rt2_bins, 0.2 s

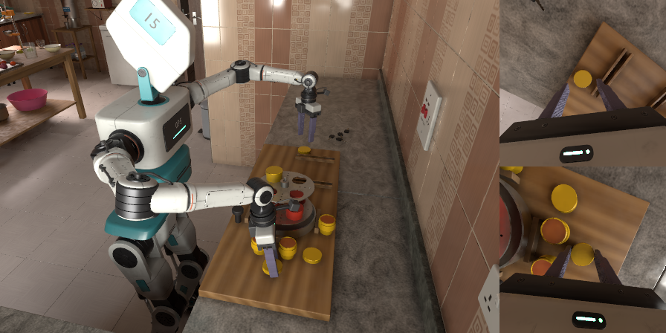R 526 -263 51, 16 4 -99, 19 -98 -1, 57. L 528 481 106, 0 0 -100, 66 -75 0, 69. Base. Camera 652 -1007 832, -22 83 -51, 97 24 -1

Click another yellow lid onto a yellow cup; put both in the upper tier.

0 125 132 147 128 128 128 162 128 128 128 128 128 128 117 128 128 128
